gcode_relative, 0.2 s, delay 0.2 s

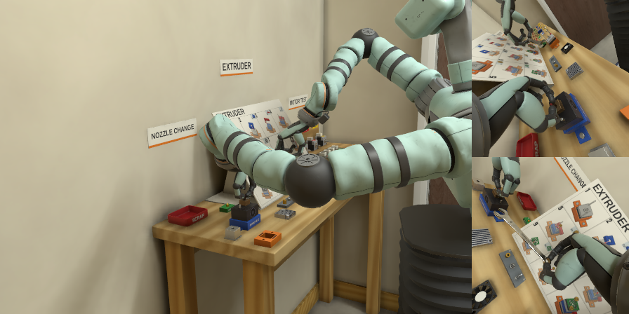R 502 -136 122, -1 0 -100, 99 10 -1, 0, tips 15 29 91, 15 49 92, 5 29 64. L 581 77 68, 0 2 -100, 11 99 2, 0, tips 13 -30 90, 20 -46 91, 6 -37 54. Base. Camera 295 1051 404, 29 -93 -22, -96 -29 -4

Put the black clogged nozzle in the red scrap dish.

T2 G91 G1 X-0.7 Y1.1 Z0.1 A0.1 B-0.1 C25.7 S0.0
